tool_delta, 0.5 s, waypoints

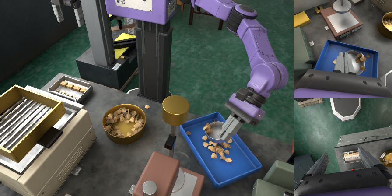R -325 422 892, 0 100 0, 91 0 -42, 94. L 219 570 412, -53 75 -41, -47 15 87, 5. Camera 668, -2 70 71, 100 3 0

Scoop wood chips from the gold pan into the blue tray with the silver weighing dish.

R500499500 L502489484537451553500
